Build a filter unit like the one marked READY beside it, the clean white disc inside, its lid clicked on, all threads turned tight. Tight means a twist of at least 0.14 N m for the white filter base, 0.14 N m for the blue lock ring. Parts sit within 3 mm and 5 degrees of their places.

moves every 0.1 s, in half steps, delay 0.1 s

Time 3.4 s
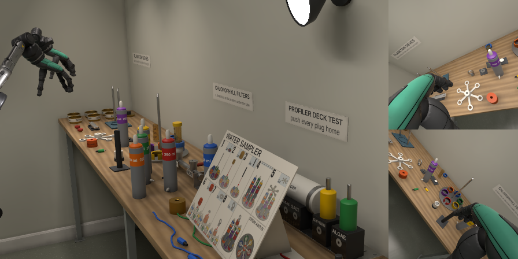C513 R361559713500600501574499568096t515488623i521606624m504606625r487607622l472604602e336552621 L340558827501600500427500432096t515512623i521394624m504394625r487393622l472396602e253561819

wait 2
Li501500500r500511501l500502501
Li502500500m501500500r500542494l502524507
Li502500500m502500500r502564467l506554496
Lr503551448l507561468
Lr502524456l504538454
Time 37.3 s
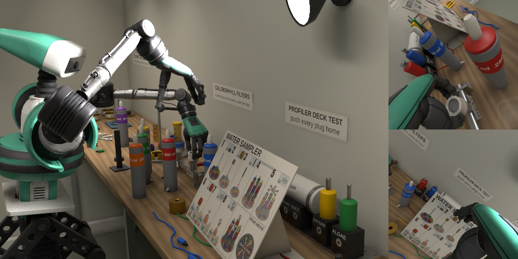C513 R487552580500600500591499541096t515488623i521606624m504606625r487607622l472604602e432542501 L493621686498600509463491592031t517475624i524429626m506429625r490458556l478458551e407568724

L498500501500616503500
L498500501500604503500
L497500500501586502500
L497498500501556502500
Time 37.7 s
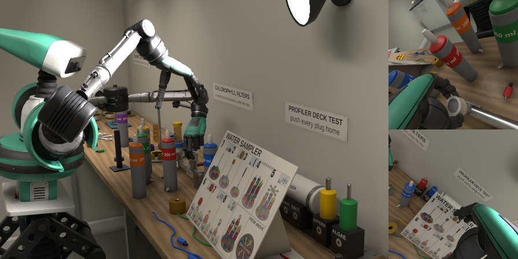C513 R487552580500600500591499541096t515488623i521606624m504606625r487607622l472604602e432542501 L493621686505600508542491590031t516475624i524429625m506429625r490457556l478458551e423570708

L497498500501524502500
hold
hold
Lt502481495
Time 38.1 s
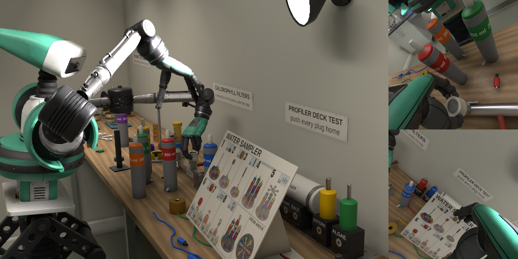C513 R487552580500600500591500541096t515488623i521606624m504606625r487607622l472604602e432542501 L493621686506600507564491577031t515475624i524430625m506429625r490457556l478458551e427570701

Lt501491498i499505499m500505499
L498498501500496500500t501500500i500499500m500499500
L500500500500474500500t500501500e485496523
L500500500500448500500t500501500i500498500m500498500
L500500500500420500500t500501500i500498500m500498500
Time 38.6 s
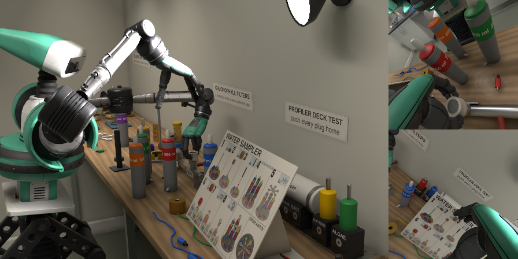C513 R487552580500600501591499541096t515488623i521606624m504606625r487607622l472604602e432542501 L493621686505600507557491581034t515477624i524428625m506428625r490457556l478458551e426569703

L501500502500398500500t500502500i500497500m500497500e434502586
L501498502499388498500t500506500i500495500m500495500r500500503l500501501
L500498500499386498500i500495500r500502506l501502505
L502498499499386498500i500497500m500499500r500501504l500501504e425480560
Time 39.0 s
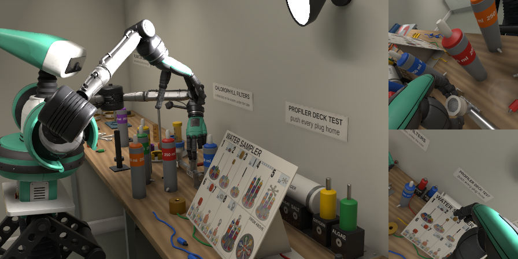C513 R487552580500600500591500541096t515488623i521606624m504606625r487607622l472604602e432542501 L493621687499599510493490599040t514480624i524425625m506424625r490457557l478459551e414570719

L503498500499386498500i499500500r500502505l500501503
L502498499498394497500i500501500r500501504l501502503
L500500500498402497500t501500500r500502503l501502503e470460516
L500498500499404498500r500500502
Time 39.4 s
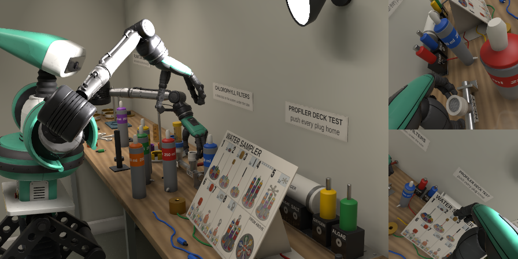C513 R487552580500600500591499541096t515488623i521606624m504606625r487607622l472604602e432542501 L493621686493600506423491563046t514484624i523423625m506423625r490459563l478461556e401565728

L501498502500404500500r500500502l500500501
L502500499500404500500l500499501e515488490
L502500499500396500500
L500498500500388500500l500499501
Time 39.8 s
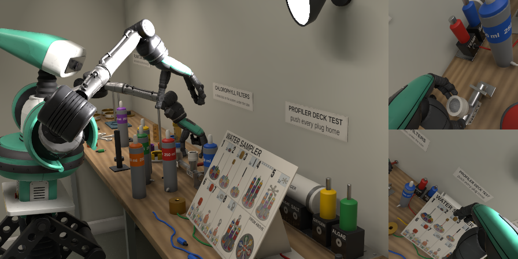C513 R487552580500600500591499541096t515488623i521606624m504606625r487607622l472604602e432542501 L493621686491600500400491498046t515484624i524423625m506423625r490460566l479462558e399558728

L501496502500386500500e553484457
L500500500500386500500l500500501
L500500500501386502500e563494441
L499502498501386502500e565496432
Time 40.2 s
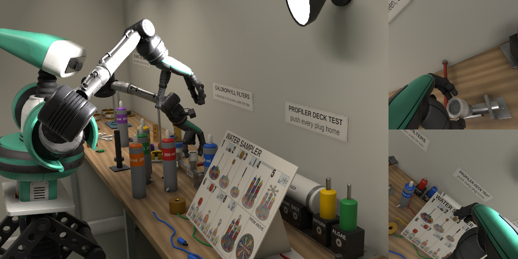C513 R487551580501600500591499541096t515488623i521606624m504606625r487607622l472604602e432542501 L494621686495600493433491426046t515484624i524423625m506423625r490460566l479461559e409556720

L499498498501386502500
L496498498500386503500e555514432
L496500498500386503500
L498500497500392503500
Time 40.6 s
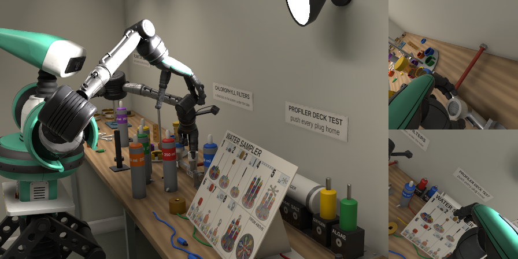C513 R487552580500600500591499541096t515488623i521606624m504606625r487607622l472604602e432542501 L494621687502600491510491401046t515484624i524423625m506423625r490460566l478461560e422557707

L498502497498410501500e530520449
L499500498500434500500
L498498501500464500500
hold
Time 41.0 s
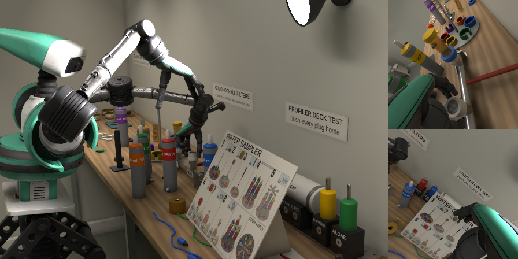C513 R487552580500600500591499541096t515488623i521606624m504606625r487607622l472604602e432542501 L494621686507600494569491428046t515484624i524423625m506423625r490460566l478461560e429561696

L500500500
hold
Lt500496500i500504500m500504500
Lt500495500i500505500m500505500
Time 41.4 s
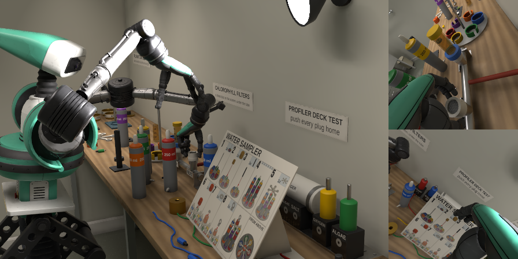C513 R487552580500600500591499541096t515488623i521606624m504606625r487607622l472604602e432542501 L494621686507600494573491432046t515484624i524423625m506423625r490460566l478461560e429562696

Lt500495500i500505500m500505500
Lt500496500i500505500m500505500
Lt500496500i500505500m500502500
Lt500496500i500505500m500500499
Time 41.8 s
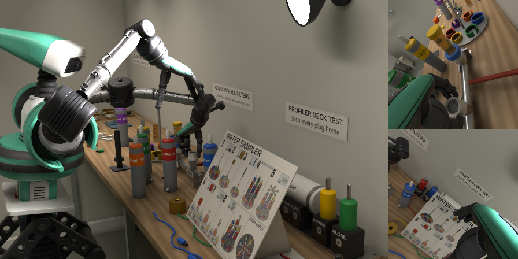C513 R487552580500600500591499541096t515488623i521606624m504606625r487607622l472604602e432542501 L494621686507600494573491432034t515478625i524430625m506428626r490460566l478461560e429562696

Lt500496499i499502500m500503499
Lt501489498i499505499m500507498r500500497l501499498
L500500500500508500500t501485496i499507498m500509498
L500498500500532500500t501486497r500500497l501500497
L500498500500558500500t501485497i499508498m500509498r500500497l500500498
L501498502500586500500t500486497l500500498e472470544
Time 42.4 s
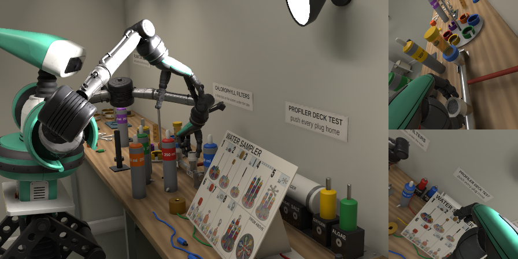C513 R487552580500600500591499541096t515488623i521606624m504606625r487607622l472604602e432542501 L494621686506600493566491425031t516476624i524431625m506429625r490460563l479460557e428561697

L501498502500606500500r500500497l500500498
L500498500500614500500t500483496i499508498m500509497r500500497l501499498e450468565
L500498500500616500500t501481495i499509498m500510497l500499498
L500500503500616500500t501479494i499510497m500511496r500499497l500499498e440484567
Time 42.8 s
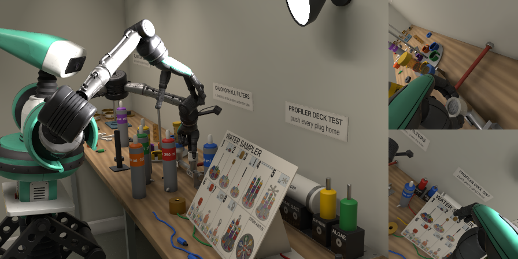C513 R487552580500600501591499541096t515488623i521606624m504606625r487607622l472604602e432542501 L494621686500600491499491400031t516477624i524431625m506430625r490460560l479460555e421555708

L500498503499616498500t501478494l500500498
L500498503499616498500t500478494l500499498e433498562
L500500503500614500500r499499498
L500500503500610500500
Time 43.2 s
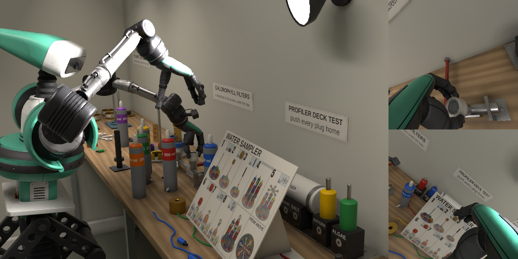C513 R487552580500600501591499541096t515488623i521606624m504606625r487607622l472604602e432542501 L494621686493600494424491436031t517477624i524432625m507431625r491459557l479459552e408553721

L500500503499604498500e454518535
L500500503499600498500
L500500503498594501500
L501500504498592501500
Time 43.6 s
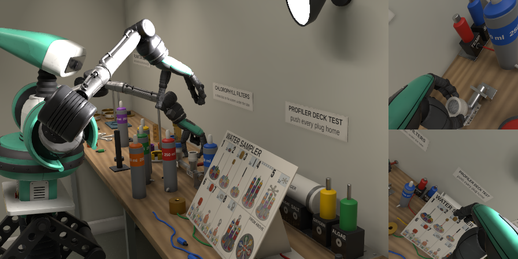C513 R487551580500600501591499541096t515488623i521606624m504606625r487607622l472604602e432542501 L493621686492600502401492509031t517476624i524431625m507430625r490458556l478458551e399557728

L501500504498592501500
L499500506498594501500
L498500504498602501500t498479494r500499500
L500500503498610501500
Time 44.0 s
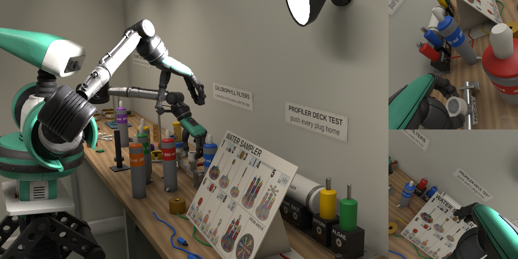C513 R487552580500600501591499541096t515488623i521606624m504606625r487607622l472604602e432542501 L493621686494600507429491570031t517476624i525430625m507430625r490458556l478458551e401565728

L500500503498614501500
L500500503500616503500e580510426
L498500501500616503500
L498500501500614503500
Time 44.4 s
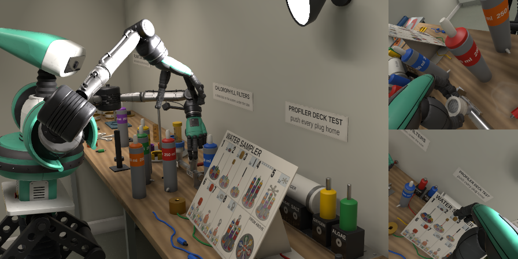C513 R487552580501600500591499541096t515488623i521606624m504606625r487607622l472604602e432542501 L493622686502600510503490599031t516475624i525430625m507429625r490457556l478458551e415570717

L498498501500598503500
L498498501500576503500
L497498500501542502500
L497498500501514502500
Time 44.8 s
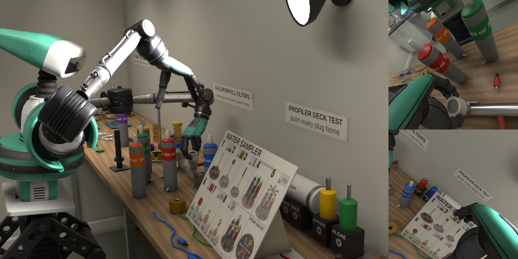C513 R487552580500600500591499541096t515488623i521606624m504606625r487607622l472604602e432542501 L493622686507600506568491573031t515475624i525430625m507429625r490457556l478458551e428570700

Lt499484495i498509498m499511497r500499499l500500499
L499498498501500502500t499487497i498508499m500509498
L499498498
Lt500489498i499506499m500507498
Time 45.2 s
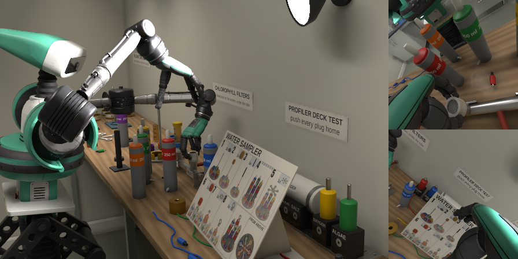C513 R487552580500600500591499541096t515488623i521606624m504606625r487607622l472604602e432542501 L493622686507600506572491569031t515476624i524431625m506429625r490457556l478458551e429570698

Lt500496499i500502499m500502499
L500498500500494500500t500499500i500499500m500499500
L500498500500474500500t500501500i500498500m500498500e489494523
L502500499500448500500t500501500i500498500m500498500
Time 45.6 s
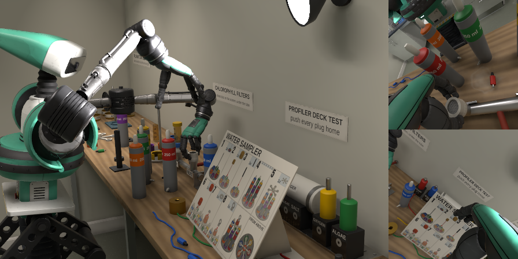C513 R487552580500600500591499541096t515488623i521606624m504606625r487607622l472604602e432542501 L493622686507600506571491570033t515477624i524430625m506429626r490457555l478458550e429570698

L501500502500418500500t500502500i500498500m500498500
L501500502500396500500t500506500i500494500m500495500r500501502l500500501e435506592
L501498502499386498500i500493500r500503503l501503503
L501498502499386498500i499495500r500502507l501502505e420494584
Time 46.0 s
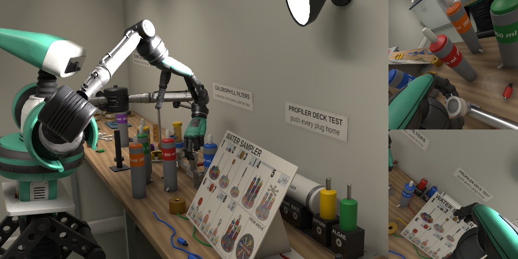C513 R487552580500600501591499541096t515488623i521606624m504606625r487607622l472604602e432542501 L493622686502600509524490597039t514480625i524427625m506426626r490457556l478458551e420570712

L501500502499386498500t501501500i500499500r500500505l500501503
L500500500499386498500i500501500r500500503l500499504e430476554
L500498500499392498500i500501500r500500502l501500504
L500498500499400498500r500500502l501501504
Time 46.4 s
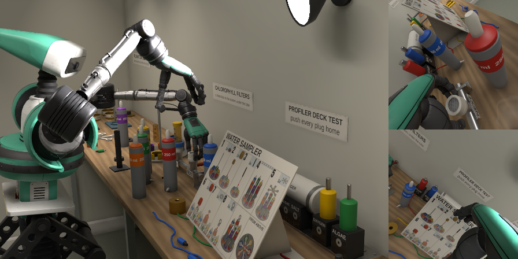C513 R487552580500600500591499541096t515488623i521606624m504606625r487607622l472604602e432542501 L493622686495600508444490582047t515484625i524422625m506422626r490459562l478460555e404568726

L500500500499404498500r500500502
L502498499499404498500r500500502e493460500
L500498500500402500500e504476495
L500500500500398500500
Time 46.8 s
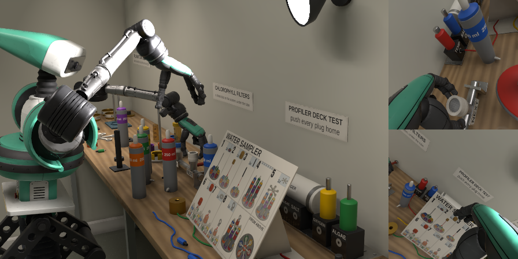C513 R487552580500600500591499541096t515488623i521606624m504606625r487607622l472604602e432542501 L493622686492600502404491525046t515484625i524423625m506422626r490459564l479461559e398560729

L501500502500392500500r500501501
L501498502500388500500
L501498502500386500500e558490454
L500500500500384500500
